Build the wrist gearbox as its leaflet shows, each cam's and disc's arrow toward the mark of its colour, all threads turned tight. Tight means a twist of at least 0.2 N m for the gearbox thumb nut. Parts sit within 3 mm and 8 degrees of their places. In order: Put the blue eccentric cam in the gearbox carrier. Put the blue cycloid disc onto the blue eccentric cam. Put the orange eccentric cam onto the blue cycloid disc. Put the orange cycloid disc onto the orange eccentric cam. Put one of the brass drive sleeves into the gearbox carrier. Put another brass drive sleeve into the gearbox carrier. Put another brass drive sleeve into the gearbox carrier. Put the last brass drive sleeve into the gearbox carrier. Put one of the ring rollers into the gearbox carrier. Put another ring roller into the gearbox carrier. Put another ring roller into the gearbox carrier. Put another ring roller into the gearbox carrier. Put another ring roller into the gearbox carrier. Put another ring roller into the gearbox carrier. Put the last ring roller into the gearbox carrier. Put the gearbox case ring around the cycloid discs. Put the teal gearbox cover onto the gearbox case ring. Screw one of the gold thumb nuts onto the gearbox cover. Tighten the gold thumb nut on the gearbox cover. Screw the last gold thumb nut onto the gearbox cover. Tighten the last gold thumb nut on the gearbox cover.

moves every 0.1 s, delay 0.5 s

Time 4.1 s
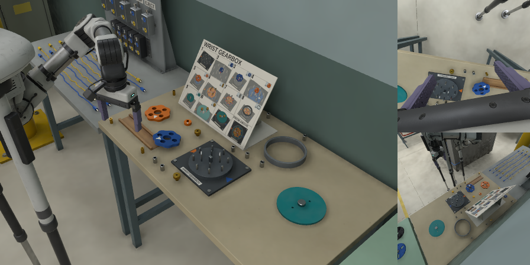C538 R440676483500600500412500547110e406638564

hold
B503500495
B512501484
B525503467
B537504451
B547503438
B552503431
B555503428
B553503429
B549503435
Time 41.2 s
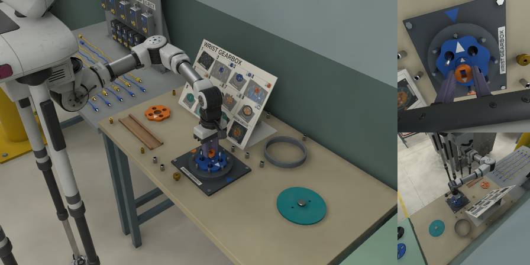C538 R506736516500600500422500437030e457671592

hold
R500500500
hold
hold
R500500500500500500510
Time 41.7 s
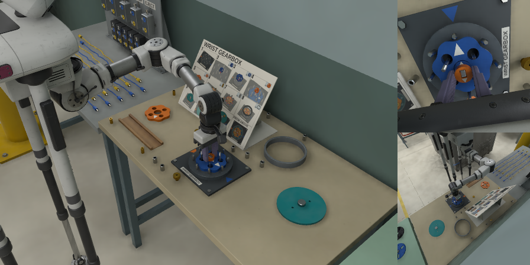C538 R505740516500600500423500437030e457673592

R500500500500500500508
hold
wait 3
R500497500
R500491500
R500484500
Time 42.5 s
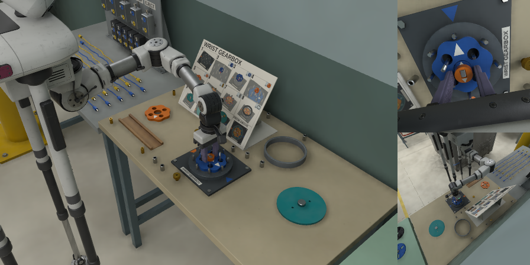C538 R505740516500600500423500437038e457673592

R500479500
R494477508e494492506
R485478523500498500500
R476484537500497500540
R471492546500496500540
R468500549501497500540
R467504550501497500540
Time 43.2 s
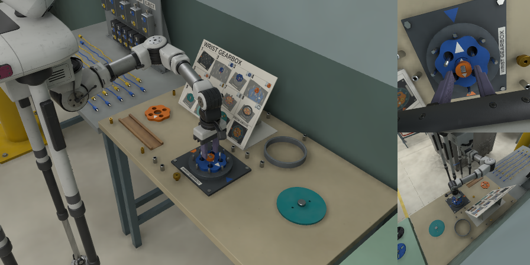C538 R505732516500600500423500437038e456669593

R466506550500496501540
R467507551500496501540
R467508550500496501533
R468508550500497500500
R467508550500496500500
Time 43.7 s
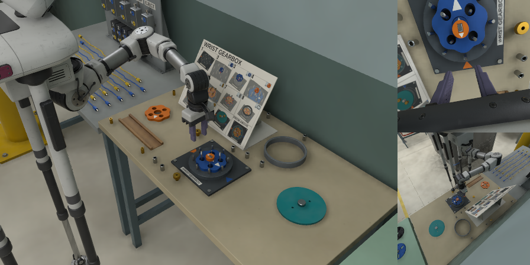C538 R492728536501600500426501433056e437666612

R467508550501496501500
R467508550501496501500
R468509550500497501500e438510510
R468509550500497500500e438511505
R467509549500496500500e439510500
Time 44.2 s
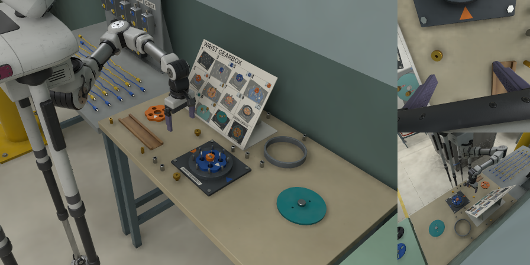C538 R476732561501600500430500428110e408669627

R471511543
R478514533500498501500
R487513521
R494508510501499500500
hold
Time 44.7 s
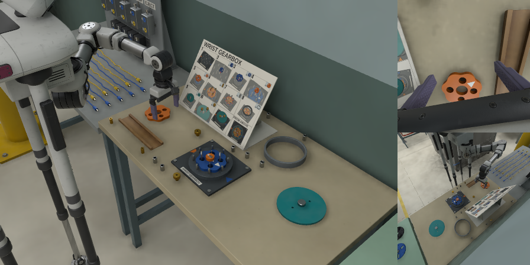C538 R457736589500600500436500423110e377673631

hold
hold
R501507500
R501514500
R501515500
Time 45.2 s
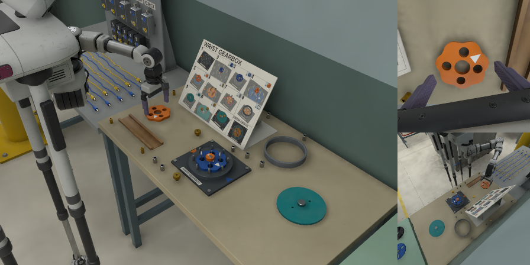C538 R451741598500600500437500422110e365676630

R501511500
R500510500
R500511500
R500508500
hold
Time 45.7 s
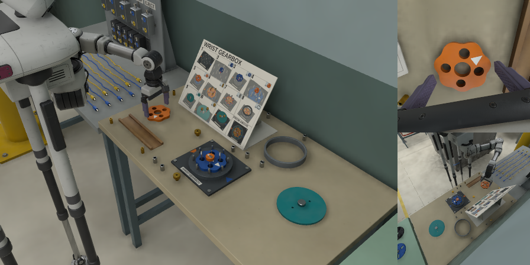C538 R451745598500600500437500422110e366678630

hold
hold
R500500500500500500488
hold
hold
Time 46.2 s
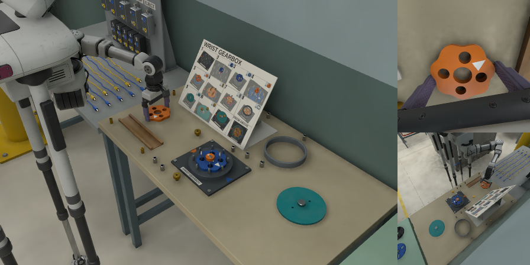C538 R451749598500600500437501422110e366680630

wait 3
R500496500
R500490500
R500481500
R500473500
R503471495500504500500
R509477486500511500500
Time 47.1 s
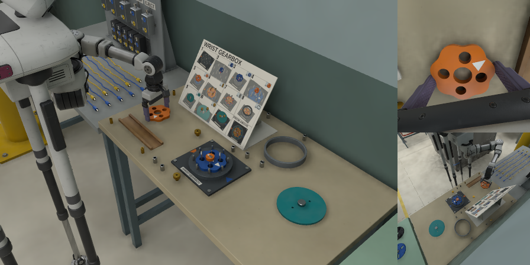C538 R451749598500600500437500422108e366680630

R515485476500517501500
R520490470500520501500
R521493468500521500500
R521494468500521500500
R521495468500520500500
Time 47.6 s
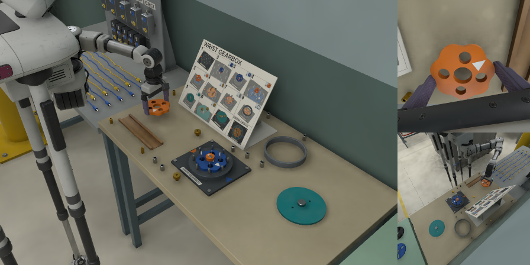C538 R452738596500600500432501426108e368674630

R522495468500520500500e541501498
R521495468499521500500e540503496
R521494468499521500500e540502494
R521494467500521500500
R522494467500520499500
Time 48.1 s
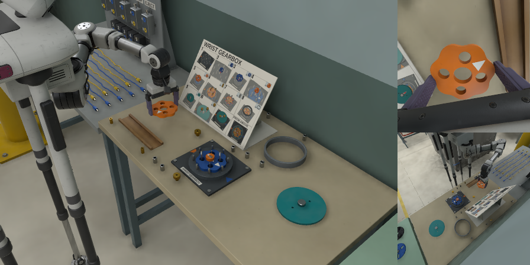C538 R462734582500600501413500452108e388672631

R521495467500521500500
R521495468500521500500
R521495468500521500500
R521494468500520499500
R521494468500520500500
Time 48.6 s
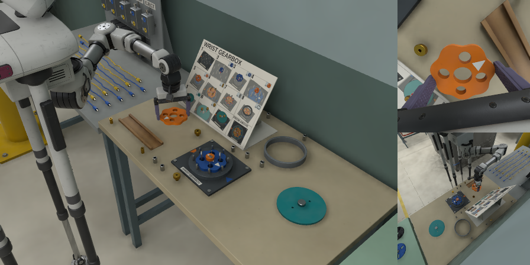C538 R473732566499600501401500486108e409672627

R521495468500521500500
R521495467499521500500
R521495467499521500500
R521495467500520500500
R521496468500520499500
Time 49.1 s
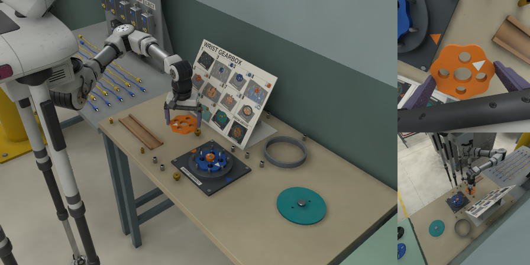C538 R484729548500600501403500525108e428671619

R521496468500521499500
R522496468499521500500
R521500468500519500500
R519506470500515500500
R514507478500523499500
